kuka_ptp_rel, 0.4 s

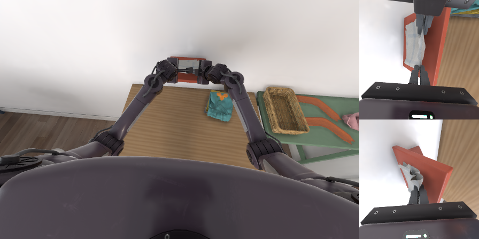R joints 32 10 -24 78 -33 -40 -39, 700 -22 304, 69 44 -58, -64 0 -77, 3. L joints 26 12 -30 93 -4 -63 126, 675 81 325, 76 -9 -64, -64 -1 -76, 4. Torso joints 900. Base. Camera 121 7 812, 46 5 -88, 10 -99 0

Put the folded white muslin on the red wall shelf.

R: PTP_REL {A1 0.75, A2 -0.17, A3 0.01, A4 -0.36, A5 0.09, A6 -0.03, A7 -0.01}
R: GRIP(28.2)
L: PTP_REL {A1 0.78, A2 -0.73, A3 0.83, A4 -0.53, A5 -0.78, A6 -0.54, A7 -0.39}
L: GRIP(25.5)
